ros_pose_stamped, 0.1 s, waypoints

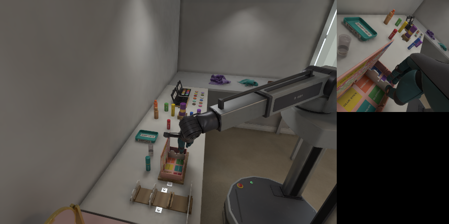R 646 229 854, 4 -1 -100, 11 -99 2, 9, tips 16 37 121, 23 60 122, 6 62 122, -8 31 77, -18 32 69. Base. Camera 602 887 1391, 15 -88 -46, -98 -18 2
pose: {position: {x: 0.6463, y: 0.2289, z: 0.8537}, orientation: {x: 0.998, y: 0.054, z: 0.018, w: 0.008}}
gripper: {position: 0.0094}
thumb: {thumb_x: 0.0157, thumb_y: 0.0365, thumb_z: 0.1208}
index: {index_x: 0.0233, index_y: 0.0597, index_z: 0.1223}
middle: {middle_x: 0.0060, middle_y: 0.0621, middle_z: 0.1223}
ring: {ring_x: -0.0084, ring_y: 0.0311, ring_z: 0.0768}
little: {little_x: -0.0180, little_y: 0.0317, little_z: 0.0692}
base: {forward: 0.0000, left: 0.0000, turn_left: 0.000}

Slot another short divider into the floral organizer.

pose: {position: {x: 0.6485, y: 0.2563, z: 0.8665}, orientation: {x: 0.995, y: 0.101, z: 0.018, w: 0.003}}
gripper: {position: 0.0116}
thumb: {thumb_x: 0.0147, thumb_y: 0.0325, thumb_z: 0.1218}
index: {index_x: 0.0233, index_y: 0.0617, index_z: 0.1223}
middle: {middle_x: 0.0060, middle_y: 0.0621, middle_z: 0.1233}
ring: {ring_x: -0.0085, ring_y: 0.0315, ring_z: 0.0774}
little: {little_x: -0.0180, little_y: 0.0327, little_z: 0.0712}
base: {forward: 0.0002, left: 0.0001, turn_left: 0.000}
